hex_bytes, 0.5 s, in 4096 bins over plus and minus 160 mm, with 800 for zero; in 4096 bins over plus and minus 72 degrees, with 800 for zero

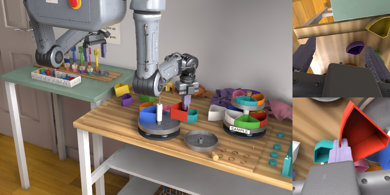R 185 708 1485, 0 100 0, -94 0 -35, 2. L -256 572 1779, 0 100 0, 73 0 69, 94. Base. Camera 830, 0 41 91, 100 -1 0

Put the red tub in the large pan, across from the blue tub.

8AD9828088057FAA1DFEA800800800800800800000800800800
